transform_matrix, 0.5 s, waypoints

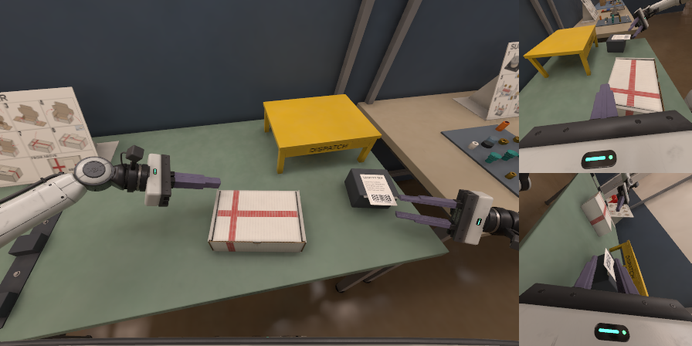R 438 -406 84, 34 92 -21, 57 -2 82, 40. L 483 122 137, 27 -84 -47, -95 -30 0, 0. Base. Head 0 50. Camera 147 0 577, 64 0 -76, 0 -100 0
right matrix: -0.748 0.572 0.337 0.438 0.396 -0.023 0.918 -0.406 0.532 0.820 -0.209 0.084; gripper: 0.040
left matrix: 0.145 -0.953 0.267 0.483 -0.444 -0.303 -0.843 0.122 0.884 0.004 -0.467 0.137; gripper: 0.000
base: 0.000 0.000 0.000
head: -0.001 0.870

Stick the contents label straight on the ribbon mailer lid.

right matrix: -0.740 0.571 0.356 0.450 0.412 -0.033 0.910 -0.373 0.532 0.820 -0.211 0.077; gripper: 0.030
left matrix: 0.145 -0.953 0.266 0.483 -0.443 -0.303 -0.843 0.122 0.885 0.004 -0.466 0.137
head: -0.003 0.869
